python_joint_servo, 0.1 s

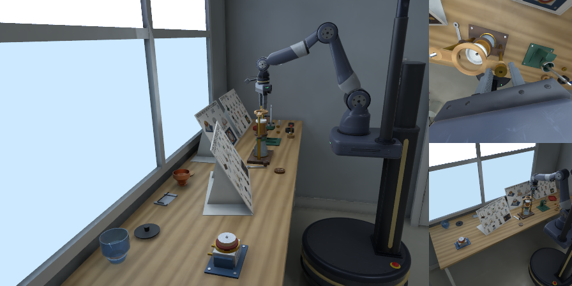R joints -2 32 78 0 71 153, 533 21 1061, 0 0 -100, 50 -87 0, 38. Torso joints 545. Base. Camera 298 1743 1420, 27 -91 -31, -96 -28 -4
arm.servo_j([-0.043, 0.555, 1.354, -0.001, 1.235, 2.664])
arm.gripper.move(0.038)
torso.move(0.545)
base.move(0.000, 0.000, 0.000)

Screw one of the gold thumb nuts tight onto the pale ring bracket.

arm.servo_j([-0.039, 0.554, 1.355, 0.005, 1.232, 2.195])
